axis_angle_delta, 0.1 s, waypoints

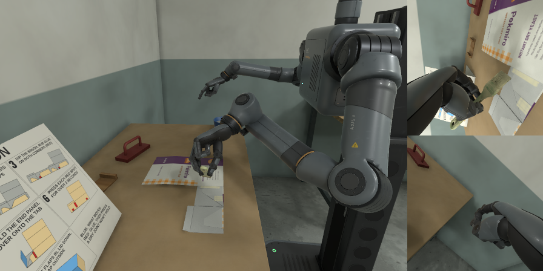R 515 -515 131, 18 2 -98, 97 16 18, 0, tips 35 77 95, 30 110 121, 6 40 65, -13 37 59. L 442 248 99, 4 66 -75, -100 7 2, 8, tips 17 -33 124, 25 -59 124, 6 -56 124, -14 -43 56. Base. Camera 358 841 440, 13 -92 -37, -99 -14 -1

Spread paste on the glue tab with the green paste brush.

right position: 0.0 0.0 0.0; thumb: 0.0 0.0 0.0; index: 0.0 0.0 0.1; middle: 0.0 0.0 0.0; ring: 0.0 0.0 0.0
left position: 0.0 0.0 0.3; rotation: 0.48 0.25 -0.84 0.2; gripper: 0.0; thumb: 0.3 -1.9 -0.6; index: -0.1 0.8 -0.3; middle: 0.0 1.3 -0.7; ring: 0.0 0.1 0.1
base: 0.0 0.0 0.0
